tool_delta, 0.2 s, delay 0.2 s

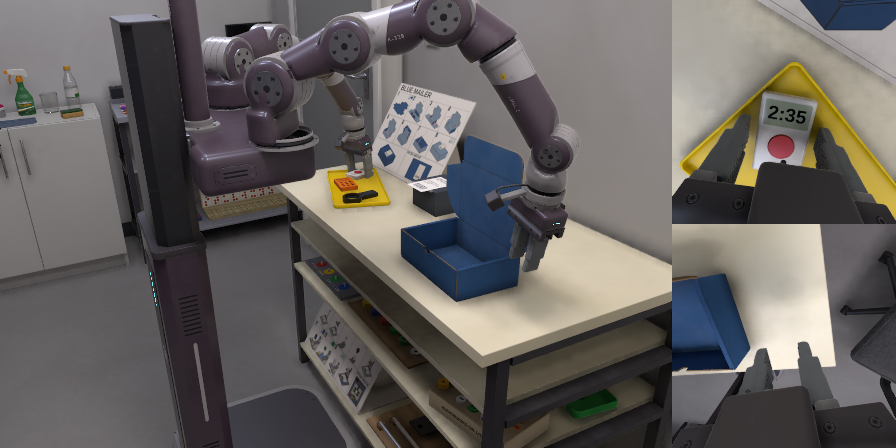R 323 493 963, -8 98 20, 36 21 -91, 30. L 56 613 1871, 11 99 11, 68 1 -73, 69. Base. Camera 635, -2 39 92, 100 4 0

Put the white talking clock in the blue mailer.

R500500500 L500499500500500500494 B500500500
